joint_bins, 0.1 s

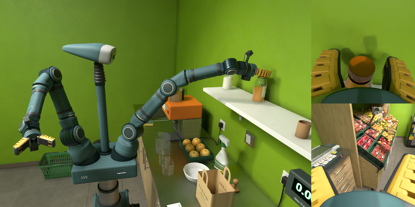R joints 20 -21 -2 145 108 45 30, 427 -237 1363, 90 42 -7, 43 -90 8, 87. L joints 55 14 -2 42 121 -40 47, 269 860 1611, -1 98 -18, 100 1 0, 64. Torso joints 224. Camera 1217 90 1808, -92 19 -33, 19 98 1

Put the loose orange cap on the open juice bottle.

128 128 128 128 128 128 128 254 128 128 128 128 128 128 128 211 128
